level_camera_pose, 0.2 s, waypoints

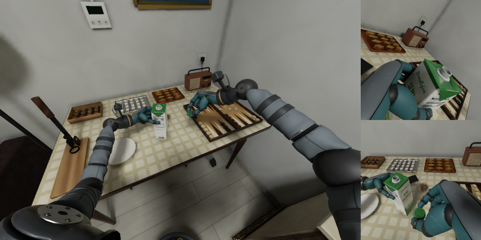R 43 322 399, -61 78 -15, -24 0 97, 12, tips 16 29 124, 15 66 126, 6 45 65, -10 42 58, -21 41 53. L -112 416 475, 95 31 0, -2 5 -100, 62, tips 12 -10 124, 21 -86 125, 4 -87 125, -13 -87 122, -28 -83 109. Camera 580, 0 68 73, 100 0 0
R511580350439578485476500597012t500500500i500500500m500500500r500500500l500500500 L472604369595531500498505400062t500500500i500500500m500500500r500500500l500500500

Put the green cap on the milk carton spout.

R504573347441577476462500592000t500506499i501494499l501499500 L477603364595531500498505400047t508485499i500508500m500505499r500503500
